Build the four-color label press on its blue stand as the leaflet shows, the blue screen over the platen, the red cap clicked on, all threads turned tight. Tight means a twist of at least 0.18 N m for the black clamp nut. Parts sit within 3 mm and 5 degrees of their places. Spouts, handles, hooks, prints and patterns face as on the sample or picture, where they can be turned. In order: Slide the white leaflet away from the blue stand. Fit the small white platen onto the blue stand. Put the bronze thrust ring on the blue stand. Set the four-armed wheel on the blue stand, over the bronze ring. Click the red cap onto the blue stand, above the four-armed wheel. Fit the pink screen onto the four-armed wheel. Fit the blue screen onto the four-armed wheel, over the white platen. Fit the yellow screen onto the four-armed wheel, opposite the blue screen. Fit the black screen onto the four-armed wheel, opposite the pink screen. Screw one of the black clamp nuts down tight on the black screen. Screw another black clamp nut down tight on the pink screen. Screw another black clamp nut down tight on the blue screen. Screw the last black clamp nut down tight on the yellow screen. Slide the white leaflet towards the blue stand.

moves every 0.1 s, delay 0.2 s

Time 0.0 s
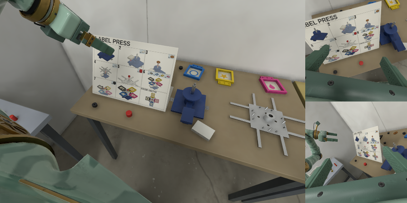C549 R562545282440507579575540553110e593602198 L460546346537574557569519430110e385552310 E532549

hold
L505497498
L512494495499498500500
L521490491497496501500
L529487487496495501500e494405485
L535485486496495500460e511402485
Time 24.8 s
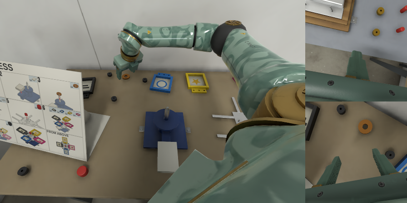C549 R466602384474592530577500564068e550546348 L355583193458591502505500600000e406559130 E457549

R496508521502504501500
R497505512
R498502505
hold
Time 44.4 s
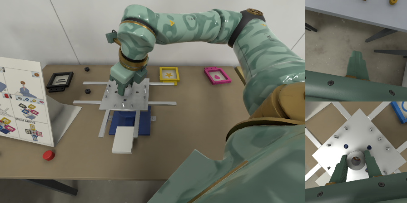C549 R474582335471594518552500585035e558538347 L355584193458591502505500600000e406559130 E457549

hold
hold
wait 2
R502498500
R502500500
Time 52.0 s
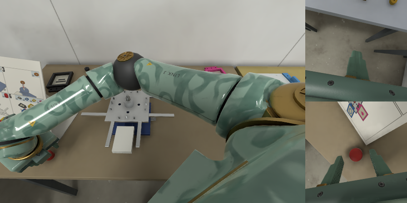C549 R408618294472594519556499583057e484553320 L356583193458591502505500600000e406559130 E457549

hold
hold
hold
R500499500499500500460
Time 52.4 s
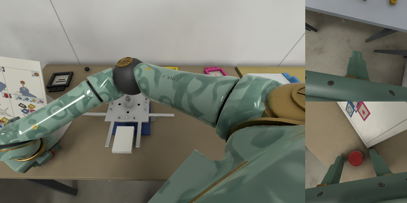C549 R407621295472594519556500583057e484555319 L355583193458591502505500600000e406559130 E457549

R500499500499500500460
R501500499500500500460
R501500499500500500471
hold
hold
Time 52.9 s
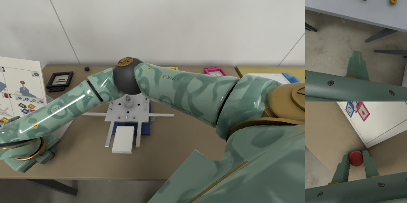C549 R407621295472594519556500583028e484555319 L355583193458591502505500600000e406559130 E457549

R501495499
R503488498
R509476500500501500500
R518463502
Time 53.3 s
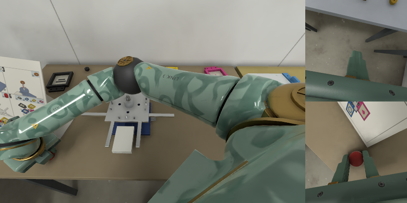C549 R407620294472594519556500583028e484555320 L356583193458591502505500600000e406559130 E457549

R530458509500502500500
R541462518500504500500
R548468526500505499500
R551473530500505499500
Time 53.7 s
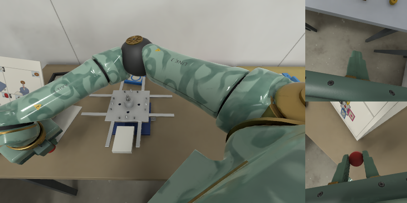C549 R417604297471594520557501582028e489546327 L355583193458591502505500600000e406559130 E457549

R552475531500505499500
R553475531500505499500
R553476532500505499500
R553478532500506499500
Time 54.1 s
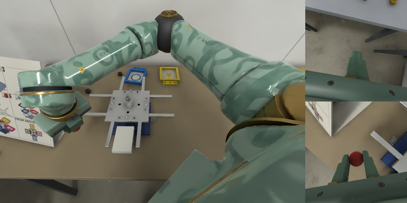C549 R438593309472594522563501578028e507537340 L355583193458591502505500600000e406559130 E457549

R553482531500506499500
R551486531500505499500
R546491528500505499500
R538495523500504499500
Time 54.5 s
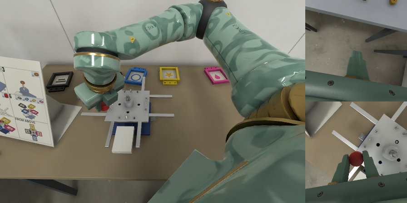C549 R461584322474594523569501572028e532532348 L355583193458591502505500600000e406559130 E457549

R528498516500503499500
R518499511
R510500506
hold
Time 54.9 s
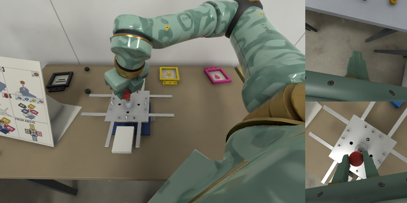C549 R475582331476594524573500569028e553531348 L355583193458591502505500600000e406559130 E457549

hold
hold
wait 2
R499500502
R498501503
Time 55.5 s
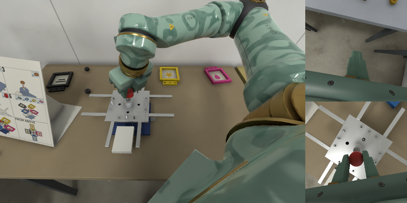C549 R477582332477594525573500569028e556532347 L355583193458591502505500600000e406559130 E457549

R497503503
R496503503
R496502503
R497502503
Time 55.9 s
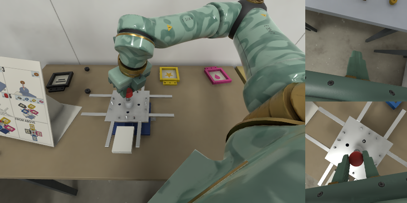C549 R476583333477594525573500569028e556532347 L355583193458591502505500600000e406559130 E457549

R499503502
R500504501
R500505500
R500506499
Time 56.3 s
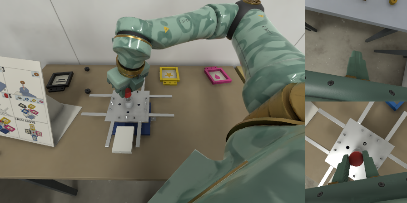C549 R475585334477594525573500569028e555533348 L355583193458591502505500600000e406559130 E457549

R501505499
R501505500
R501505500
R501506499
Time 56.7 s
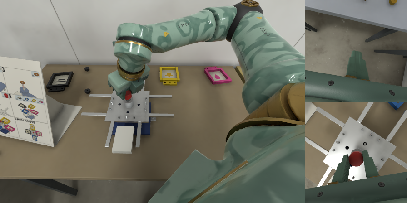C549 R475587334476594525573500569028e555534348 L355583193458591502505500600000e406559130 E457549

R501507499
R501509499
R501511499
R501514499
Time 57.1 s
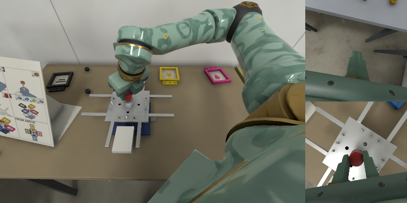C549 R474588335476594525573500569028e555535348 L355583193458591502505500600000e406559130 E457549

R501516499
R501518499
R501519499
R500501500499500499500
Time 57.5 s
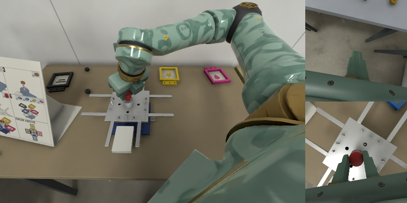C549 R474588335475593527573500569028e554535348 L355584193458591502505500600000e406559131 E457549

L499500502
R500501500
hold
hold
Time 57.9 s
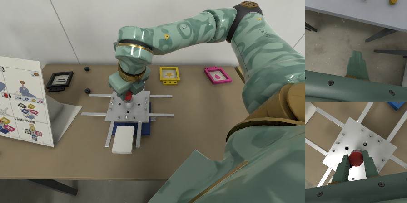C549 R475588334476593526573500569028e555535348 L355583193458591502505500600000e406559130 E457549

hold
R501499499498500499500
R501498499
hold
hold
